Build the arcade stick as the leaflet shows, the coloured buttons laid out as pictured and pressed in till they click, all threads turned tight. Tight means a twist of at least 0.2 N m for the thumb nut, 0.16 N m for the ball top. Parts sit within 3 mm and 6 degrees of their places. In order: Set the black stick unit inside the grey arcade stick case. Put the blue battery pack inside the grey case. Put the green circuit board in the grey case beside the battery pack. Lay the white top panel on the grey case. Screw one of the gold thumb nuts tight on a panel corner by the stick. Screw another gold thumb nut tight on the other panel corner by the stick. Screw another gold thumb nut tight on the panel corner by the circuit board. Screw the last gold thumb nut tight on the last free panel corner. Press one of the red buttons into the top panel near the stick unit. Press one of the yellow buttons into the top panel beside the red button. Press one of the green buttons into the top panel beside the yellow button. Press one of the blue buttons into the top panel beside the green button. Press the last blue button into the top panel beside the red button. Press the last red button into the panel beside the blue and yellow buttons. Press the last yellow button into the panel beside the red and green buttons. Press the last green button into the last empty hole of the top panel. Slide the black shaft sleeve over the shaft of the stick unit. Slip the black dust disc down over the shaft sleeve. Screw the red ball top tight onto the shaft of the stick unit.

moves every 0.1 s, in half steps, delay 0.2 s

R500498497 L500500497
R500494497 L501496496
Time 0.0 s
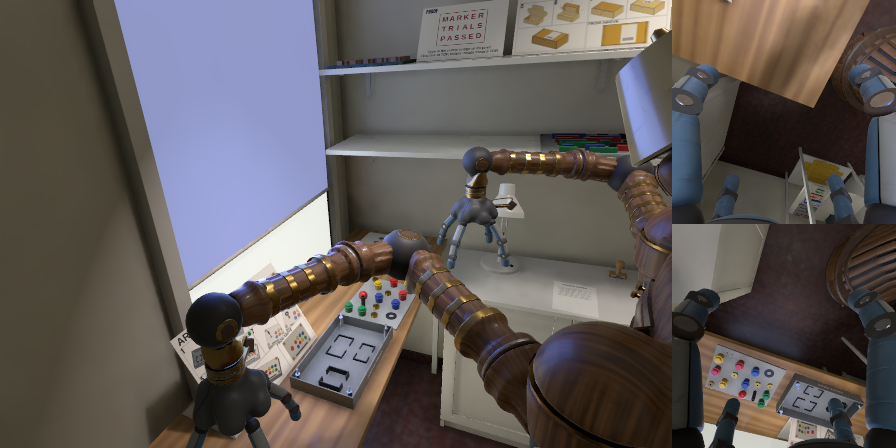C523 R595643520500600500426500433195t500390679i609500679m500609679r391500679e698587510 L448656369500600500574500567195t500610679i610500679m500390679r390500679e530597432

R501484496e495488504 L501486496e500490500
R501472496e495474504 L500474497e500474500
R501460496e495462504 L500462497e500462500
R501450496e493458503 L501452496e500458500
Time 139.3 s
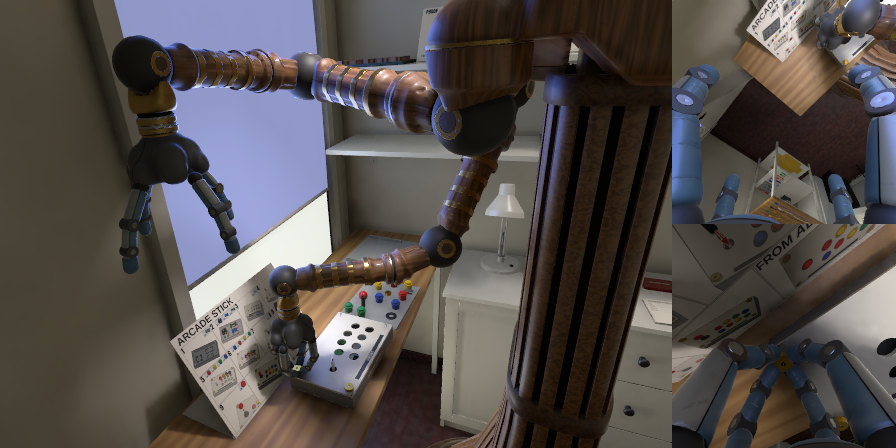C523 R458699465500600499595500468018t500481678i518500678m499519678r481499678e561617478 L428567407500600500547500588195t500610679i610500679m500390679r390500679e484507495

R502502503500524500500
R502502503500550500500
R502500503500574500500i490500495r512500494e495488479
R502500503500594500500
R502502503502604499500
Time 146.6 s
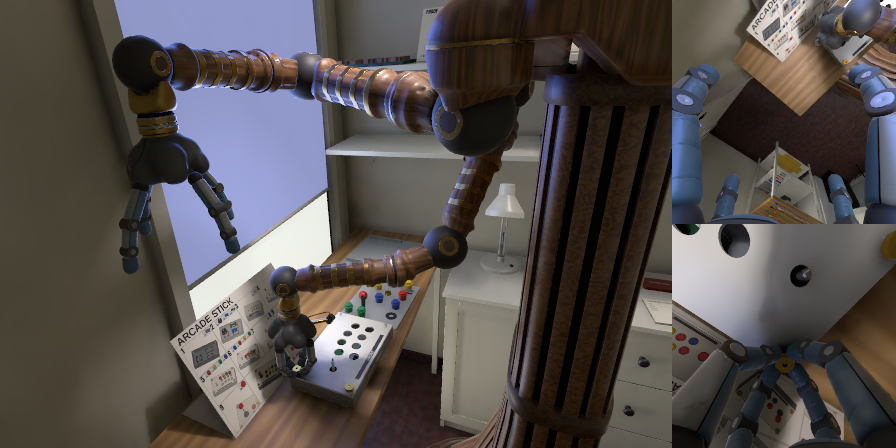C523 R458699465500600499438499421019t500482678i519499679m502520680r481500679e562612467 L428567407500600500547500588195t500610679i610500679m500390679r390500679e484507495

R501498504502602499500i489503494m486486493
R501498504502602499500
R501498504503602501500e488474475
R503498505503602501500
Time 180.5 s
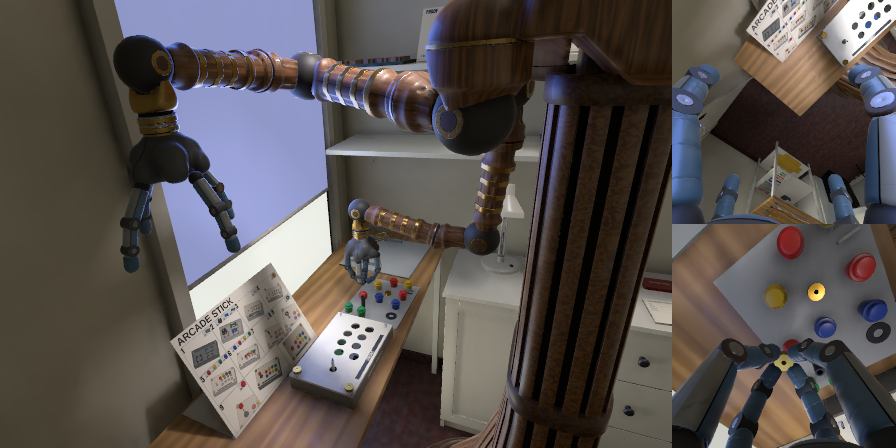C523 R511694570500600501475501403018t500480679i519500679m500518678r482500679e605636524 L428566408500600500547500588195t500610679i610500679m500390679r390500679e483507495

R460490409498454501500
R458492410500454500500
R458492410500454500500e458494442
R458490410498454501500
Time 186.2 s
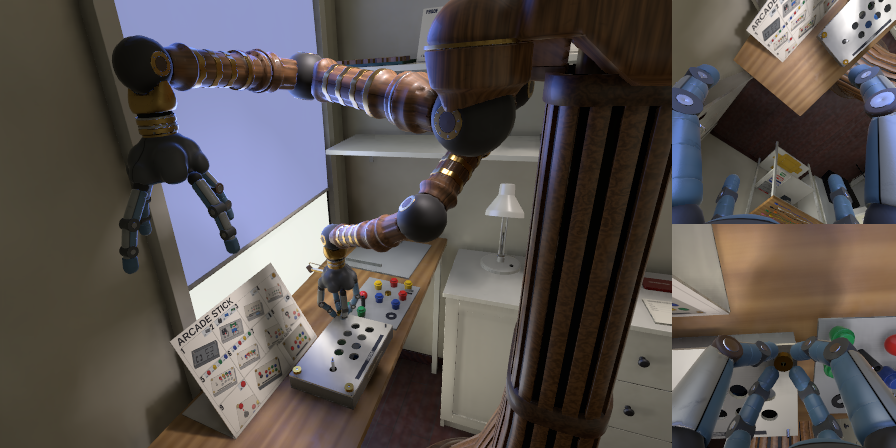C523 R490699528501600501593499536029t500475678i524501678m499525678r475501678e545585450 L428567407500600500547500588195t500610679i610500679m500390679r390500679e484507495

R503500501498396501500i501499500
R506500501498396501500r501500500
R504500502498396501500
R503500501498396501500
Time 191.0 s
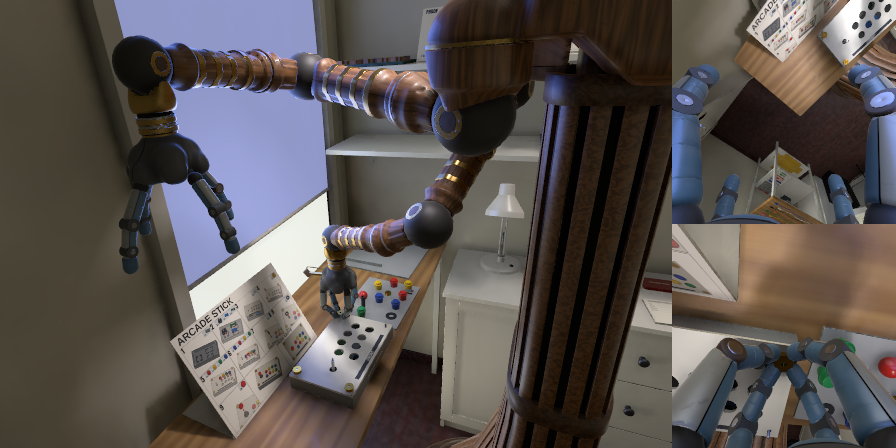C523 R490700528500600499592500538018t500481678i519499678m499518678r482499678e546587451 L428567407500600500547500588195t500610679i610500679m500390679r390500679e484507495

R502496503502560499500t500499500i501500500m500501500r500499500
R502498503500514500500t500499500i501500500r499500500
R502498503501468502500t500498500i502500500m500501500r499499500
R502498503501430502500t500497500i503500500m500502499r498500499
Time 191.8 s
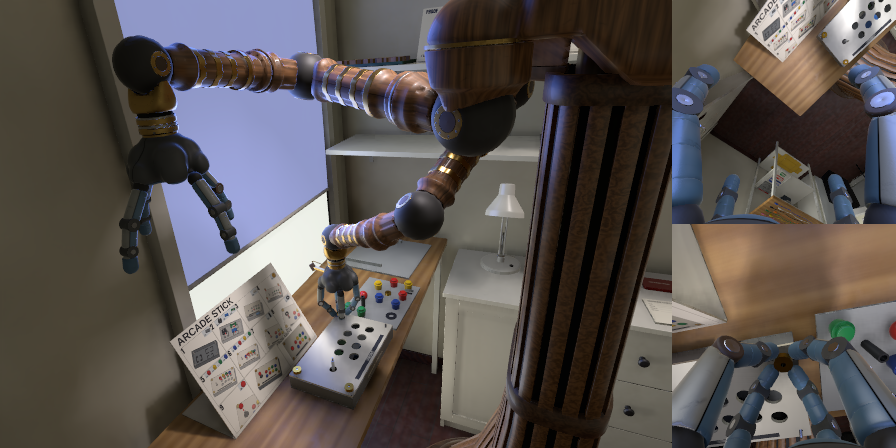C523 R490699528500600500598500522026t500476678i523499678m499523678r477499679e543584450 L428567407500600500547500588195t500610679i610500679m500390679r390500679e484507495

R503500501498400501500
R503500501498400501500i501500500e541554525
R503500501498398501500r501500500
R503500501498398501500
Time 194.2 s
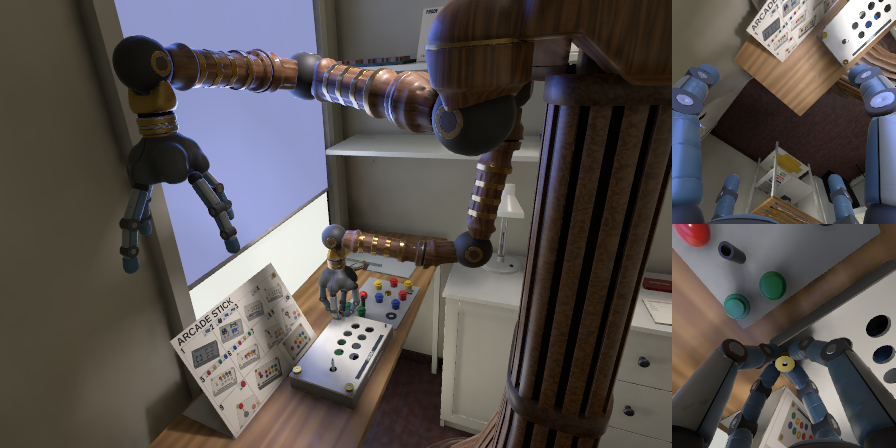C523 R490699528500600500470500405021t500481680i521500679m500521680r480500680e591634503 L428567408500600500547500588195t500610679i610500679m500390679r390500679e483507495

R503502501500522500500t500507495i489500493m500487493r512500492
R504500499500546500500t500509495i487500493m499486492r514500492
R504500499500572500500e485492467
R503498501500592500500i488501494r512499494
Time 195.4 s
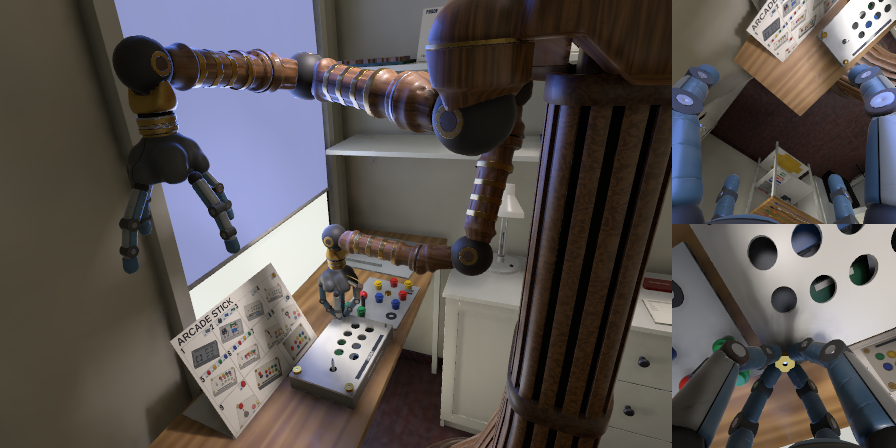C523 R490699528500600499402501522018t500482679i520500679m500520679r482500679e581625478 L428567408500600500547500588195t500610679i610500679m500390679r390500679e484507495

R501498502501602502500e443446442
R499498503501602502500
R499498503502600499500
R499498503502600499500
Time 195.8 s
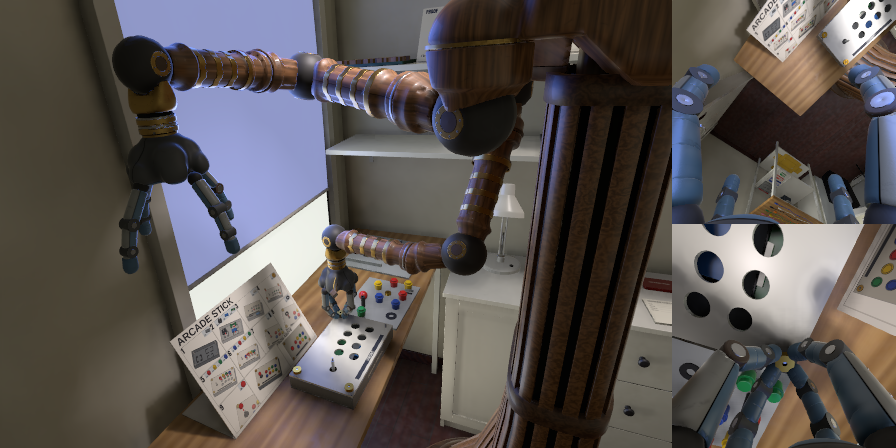C523 R490699528500600499446501584018t500482679i520500679m500520679r482500679e571615464 L428567407500600500547500588195t500610679i610500679m500390679r390500679e484507495

R499498503503602501500
R501498504503602501500
R501498504501602502500
R501498504501602502500i489500494m501488494r512500494
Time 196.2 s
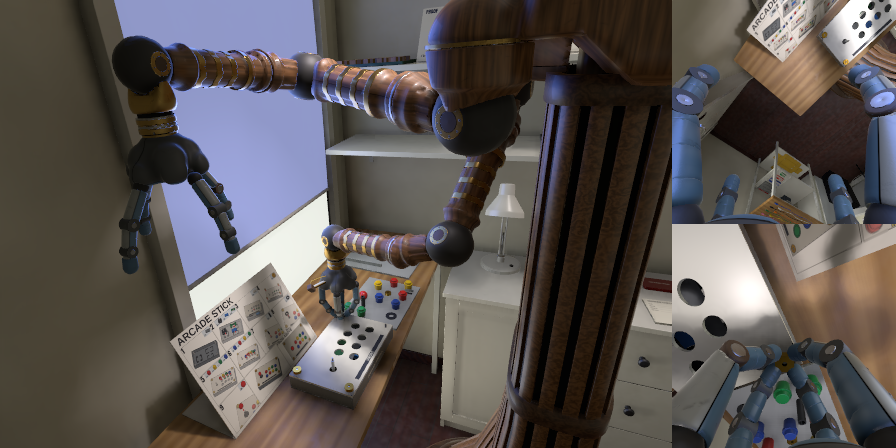C523 R490699528500600499520500598018t500482679i520500679m500520679r482500679e560603455 L428567407500600500547500588195t500610679i610500679m500390679r390500679e484507495

R501498504502602499500
R501498504502602499500
R502498503502602499500
R503498505502600499500t500507496i491500495m501490495r510500495
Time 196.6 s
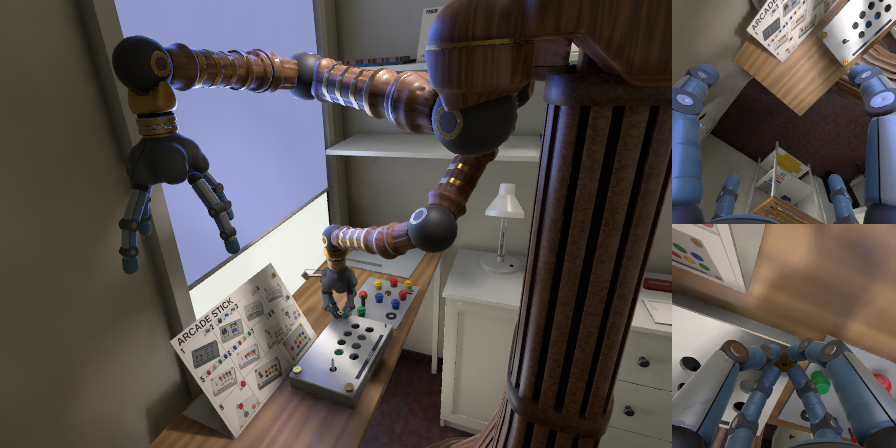C523 R490699528500600499583500556018t500482679i520500679m500520679r482500679e548590451 L428567407500600500547500588195t500610679i610500679m500390679r390500679e484507495

R503498505502584499500t500503498i496500498m500496498r504500498
R502498503500560500500t500499500i501500500m500501500r499500500
R502498503501514502500t500499500i501500500
R504498502503468501500t500498500i502500500m500502500r498499500
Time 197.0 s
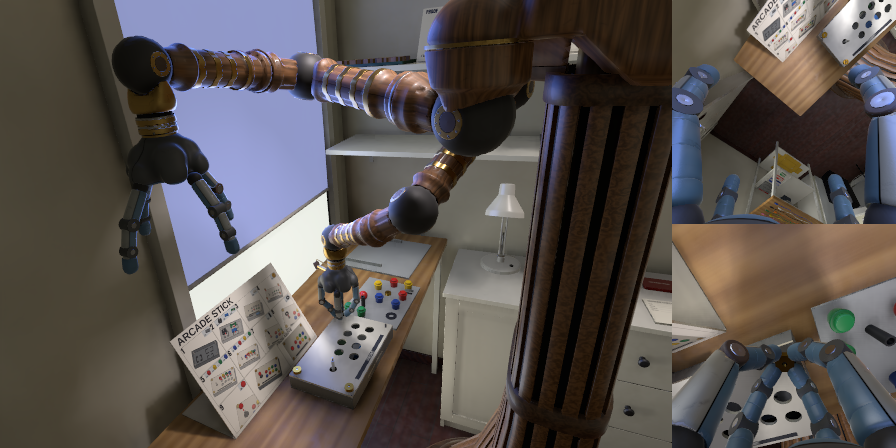C523 R490699528500600499599500487019t500482679i520500679m500520679r481500679e538578451 L427567407500600500547500588195t500610679i610500679m500390679r390500679e484507495

R504498502502430499500t500498500i502500500m500502500r498499500
R503500501500408500500t500495500i505500500m500505500r495500499
R503500501498400501500t500494500i505500500r494501499
R503500501498398501500
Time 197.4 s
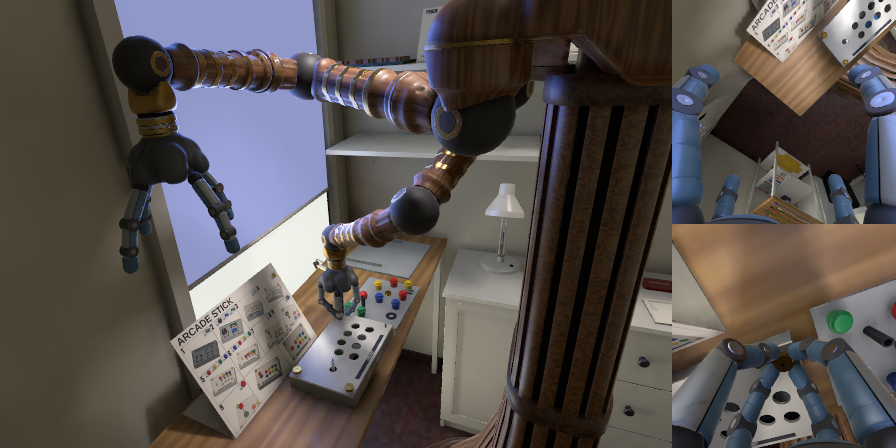C523 R490699528500600500600500503023t500479679i522500679m500522679r478499680e540581450 L428567408500600500547500588195t500610679i610500679m500390679r390500679e484507495

R503500501500398500500r498500500
R503500501500398500500
R503498501498398501500
R503500501498400501500
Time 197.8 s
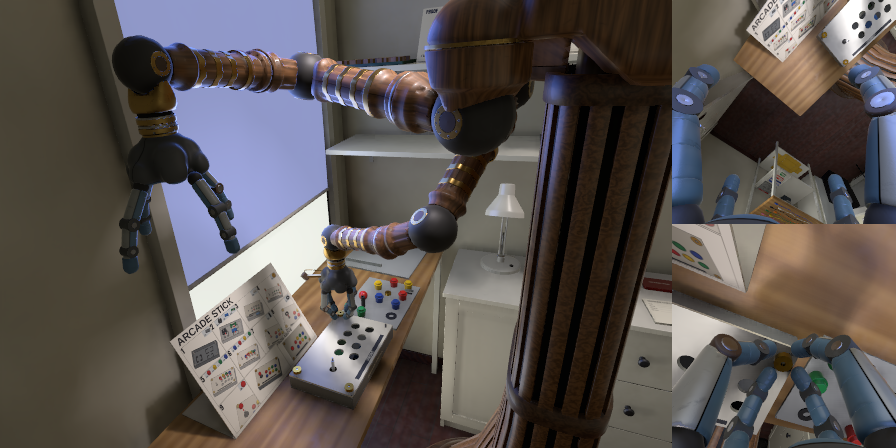C523 R490699528501600501569499572033t500473679i527500679m500527679r473500679e551593452 L428567408500600500547500588195t500610679i610500679m500390679r390500679e484507495

R503500501498400501500
R503500501498400501500
R502500503498400501500
R502500503497398499500
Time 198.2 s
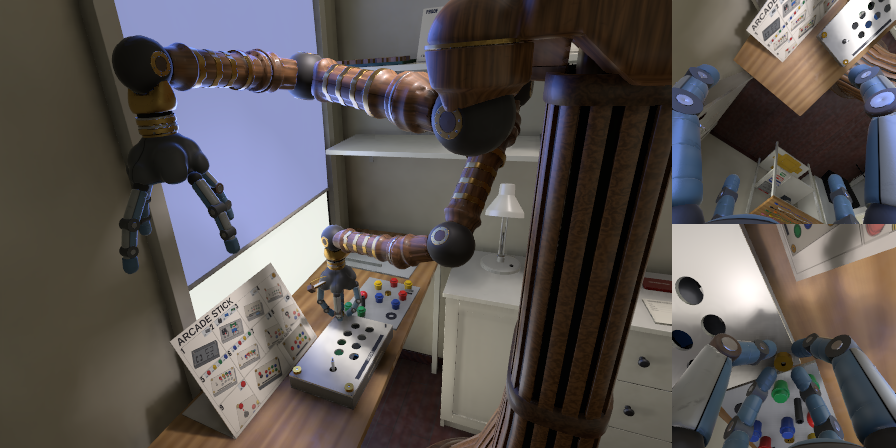C523 R490699528500600501498499600034t500473679i527500679m500527679r473500679e563606457 L428567407500600500547500588195t500610679i610500679m500390679r390500679e484507495

R503500501497398499500
R503500501498400501500e539546558
R503500501498400501500
R504498502498400501500
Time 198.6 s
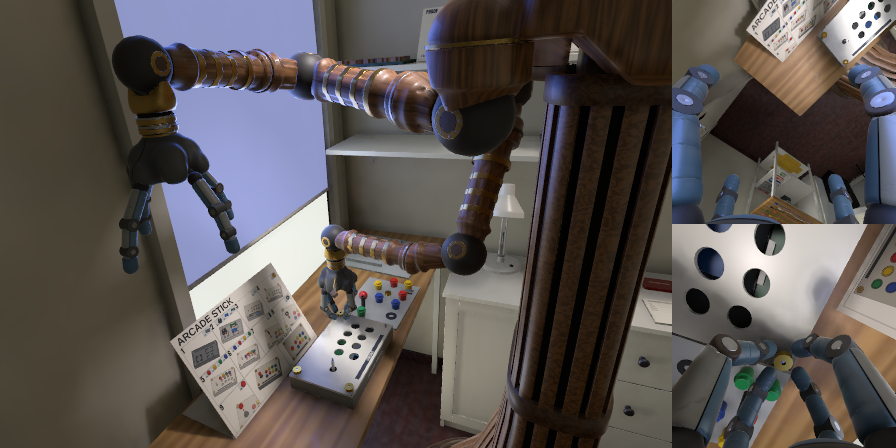C523 R490699528501600501429500570034t500473679i527500679m500527679r473500679e574618468 L428567407500600500547500588195t500610679i610500679m500390679r390500679e484507495

R504498502498398501500e531536571
R504500502498398501500
R503500501497400499500
R503500501497400499500e515518565
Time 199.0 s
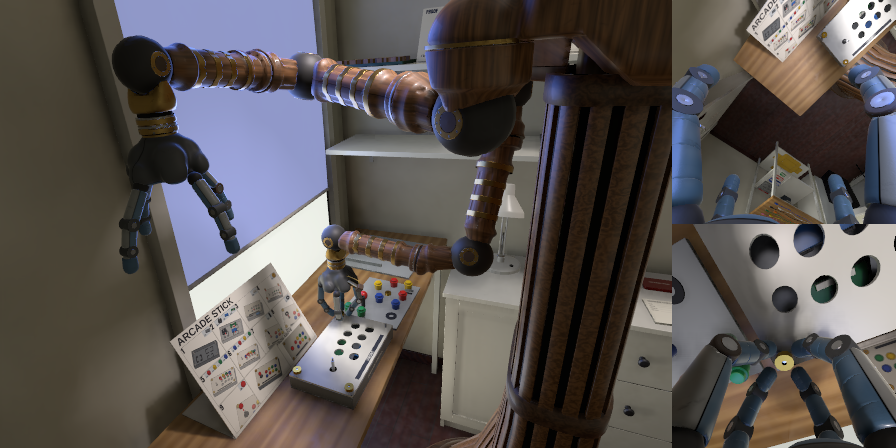C523 R490699528500600501400500500034t500473679i527500679m500527679r473500679e584627482 L428567407500600500547500588195t500610679i610500679m500390679r390500679e483507495

R504500502498400501500
R503500501498402501500t500503500i498500500m500497500r502500500e509510545
R504500502498418501500t500506500i495500500m500494500r505500500
R503498501498438501500
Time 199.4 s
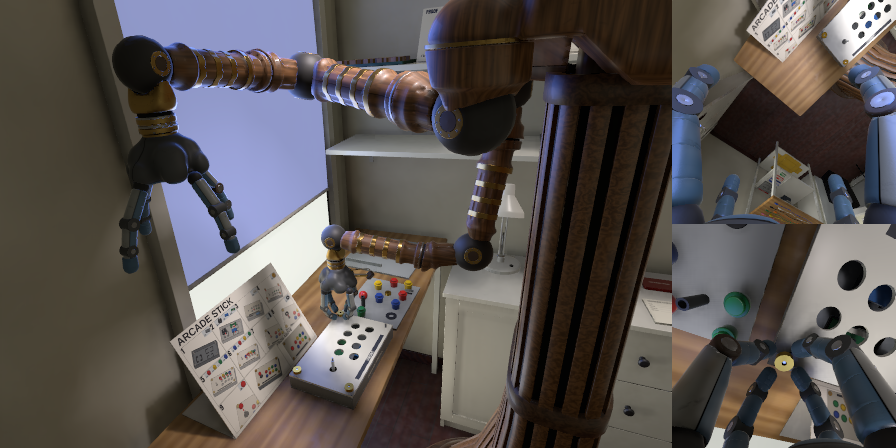C523 R490699528500600501429501430034t500473679i527500679m500527679r473500679e590632497 L428567408500600500547500588195t500610679i610500679m500390679r390500679e483507495

R503498501500464500500t500506500i495500500m500494500r505500500
Rt500506500i495500500m501499500r505500500
R503500501t500506500i495500500m501500499r505500500
Rt500500499i499500500r505500500
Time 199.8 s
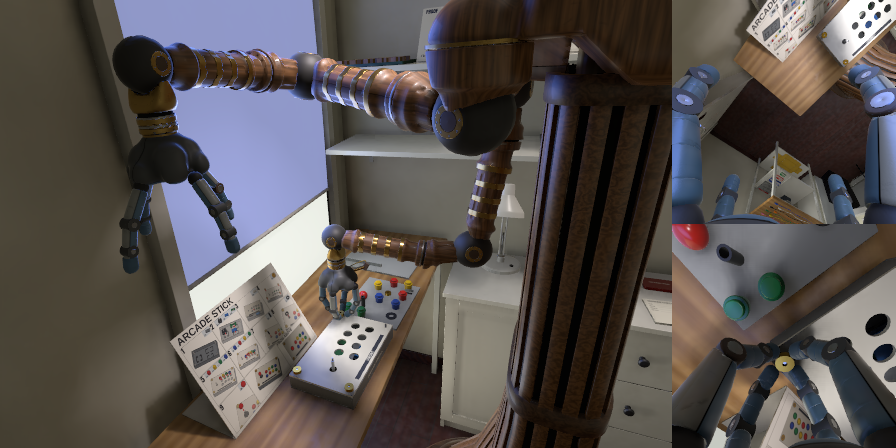C523 R490699528500600500470500405023t500479679i522500679m499522680r478500679e591634503 L428567408500600500547500588195t500610679i610500679m500390679r390500679e483507495

R503500501498504501500t500504497i495500497m500492496r504500497
R502500499498522501500t500507496i491500495m500487495r508500495
R503500501500546500500t500509496i488501494m500486494r510500494e489494476
R503498501500570500500i488501494
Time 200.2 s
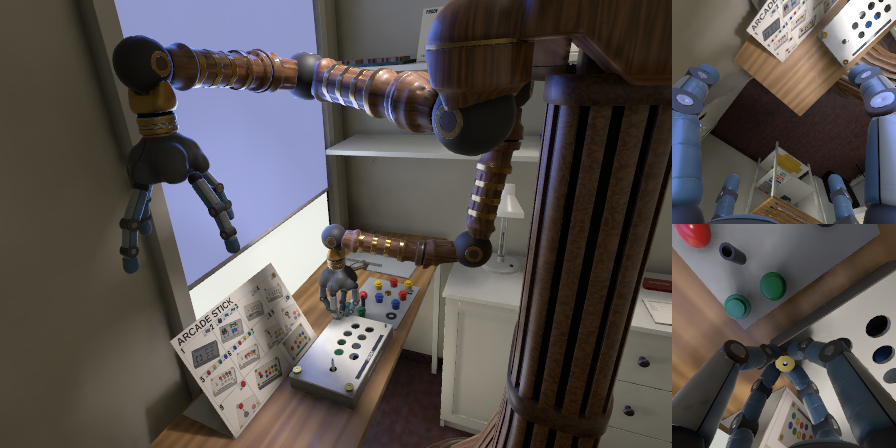C523 R490699528500600500469500405021t500481679i521500680m500522679r480500680e591634503 L428567408500600500547500588195t500610679i610500679m500390679r390500679e483507495

R502498499500590500500t500509495i487501493m499486493r511500494e482488452
R502498499501600502500
R502498499503604501500e472480430
R500498500502604499500
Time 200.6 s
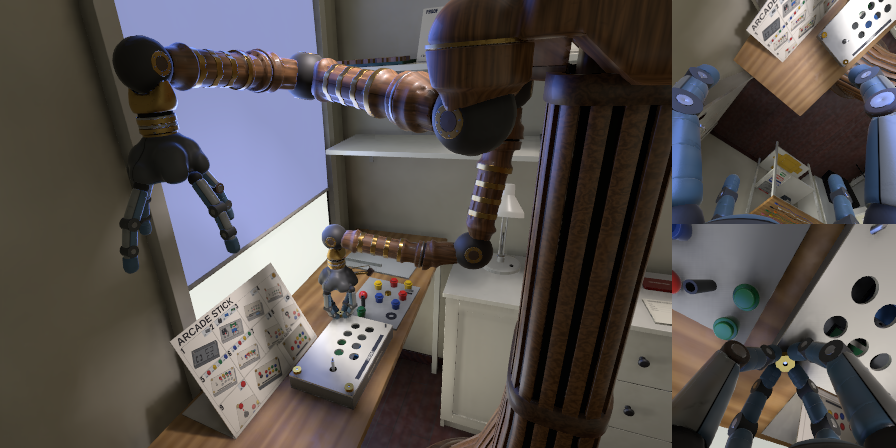C523 R490699528500600499428500431019t500482679i520500679m500521679r481500678e590632498 L428567408500600500547500588195t500610679i610500679m500390679r390500679e483507495

R500498500500602500500e457466423
R501498502500602500500
R501498502502604499500
R501498502503604501500
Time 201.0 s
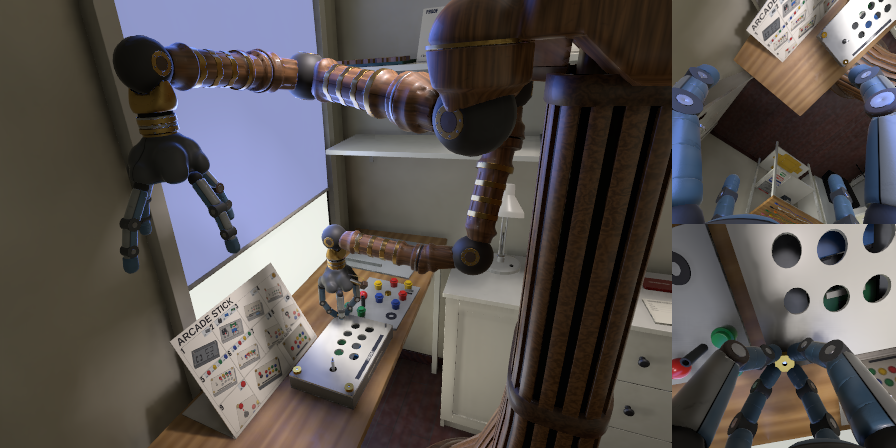C523 R490699528500600500400500502018t500482679i520500679m500520679r481499678e584627483 L428567408500600500547500588195t500610679i610500679m500390679r390500679e483507495

R501498502503602501500e448450434
R501498502502602499500
R499498503502602499500
R501498502503602501500
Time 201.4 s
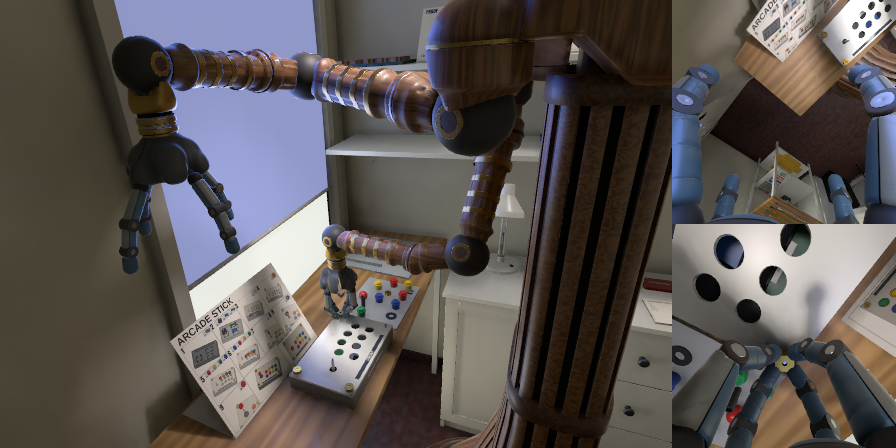C523 R490699528500600500430500571018t500482679i520500679m499520679r481499678e574618468 L428567407500600500547500588195t500610679i610500679m500390679r390500679e483507495

R502498503503602501500m501488494r511502494
R502498503501602502500
R502498503503602501500
R502498503502602499500
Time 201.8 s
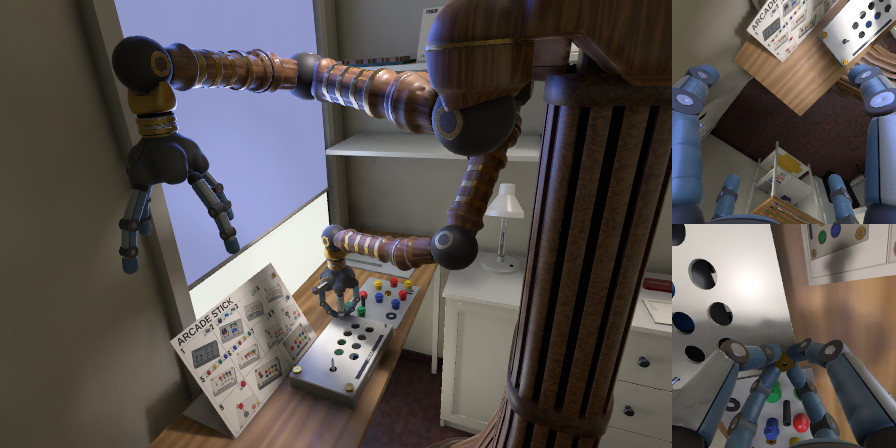C523 R490699528500600499500501600018t500482679i519500679m499520679r481499678e563606457 L428567407500600500547500588195t500610679i610500679m500390679r390500679e484507495

R502498503502602499500
R502498503502602499500
R502498503500602500500
R502498503500602500500i488499494
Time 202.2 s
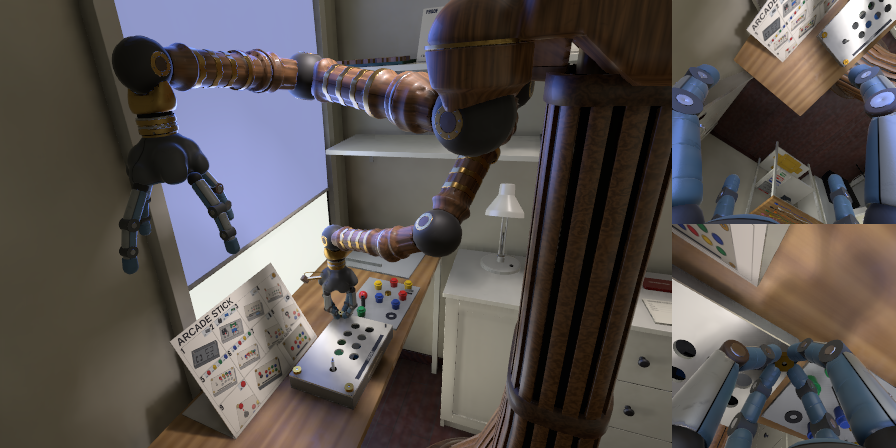C523 R490699528500600499571500571018t500482679i519500679m499520679r481499678e551593452 L428567407500600500547500588195t500610679i610500679m500390679r390500679e484507495

R502498503502598499500t500507496i491499495m500490495r509501495
R504498502502582499500t500503498i497500498m500496498r504501498
R504498502502560499500t500499500i501500500m500501500r500499500
R504498502502516499500t500499500i501500500m500501500r499500500
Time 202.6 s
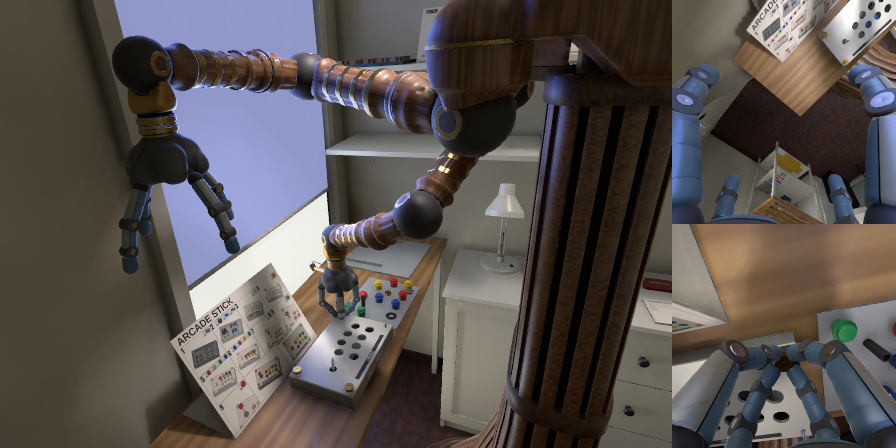C523 R490699528500600499600500502018t500482679i519500679m499520679r480500679e540581451 L428567407500600500547500588195t500610679i610500679m500390679r390500679e484507495

R504498502500468500500t500499500i502500500m500502500r499500500
R503498501501430502500t500498500i503500500m500502500r498500500
R503498501501408502500t500494500i505500500m500505500r496501499
R503500501500398500500t500494500i505501500m501505500r494501499
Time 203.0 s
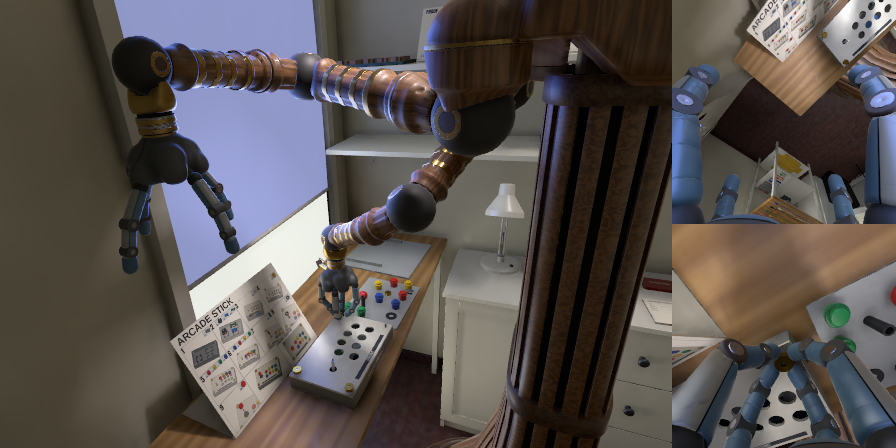C523 R490699528501600500599499488022t500480679i521499679m499522679r478499679e538578451 L427567408500600500547500588195t500610679i610500679m500390679r390500679e484507495

R503500501497398499500
R502500499498398501500r498500501
R502500499498398501500
R503500501498400501500r501500500
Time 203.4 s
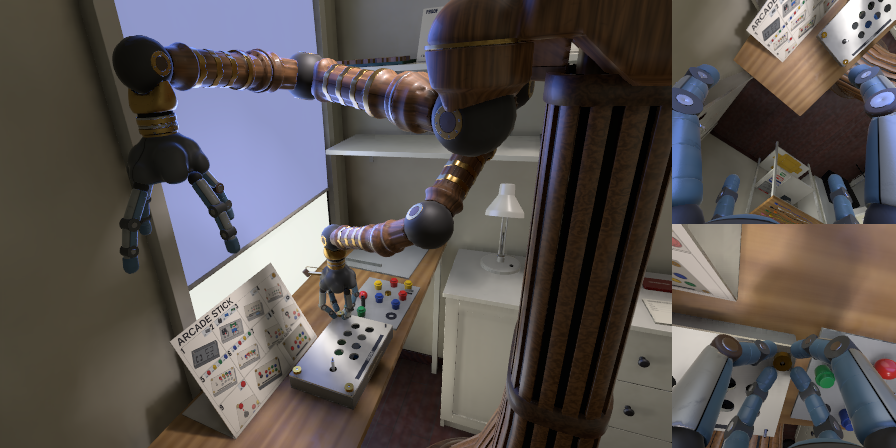C523 R490699528501600500582499558033t500474679i526500679m500526679r473500678e549590451 L428567407500600500547500588195t500610679i610500679m500390679r390500679e484507495

R503500501498400501500
R503500501498398501500
R503500501498398501500
R504500502498400501500
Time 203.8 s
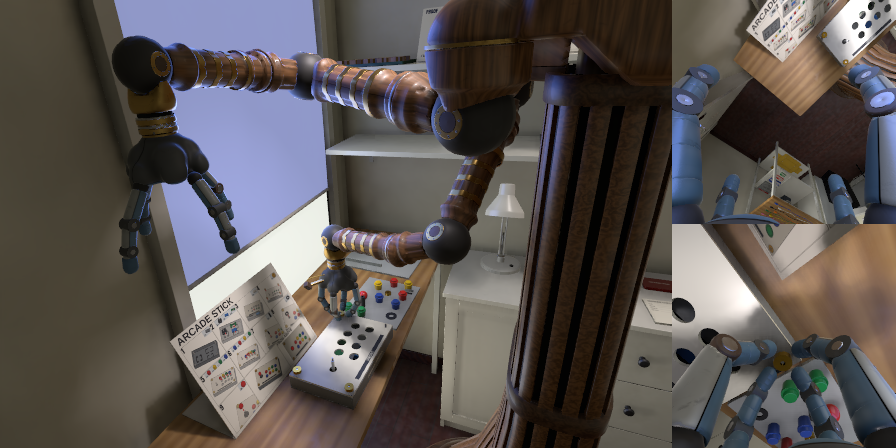C523 R490699528500600500518499598034t500473679i526500679m500527679r473500679e560603455 L428567407500600500547500588195t500610679i610500679m500390679r390500679e484507495

R502500503500400500500
R501498502500400500500
R503500501497400499500e535544558
R503500501497398499500
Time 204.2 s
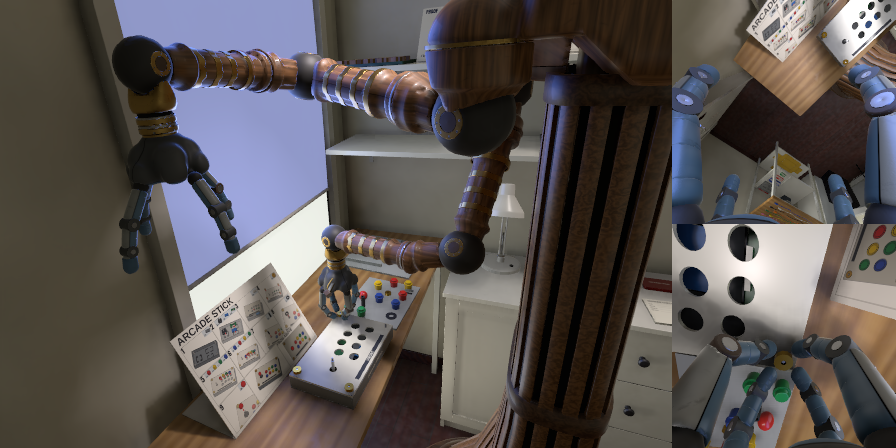C523 R490699528500600501444499583034t500473679i526500679m500527679r473500679e572616465 L428567407500600500547500588195t500610679i610500679m500390679r390500679e484507495

R503500501498398501500
R504500502498400501500
R504498502497400499500e526528570
R503498501497400499500
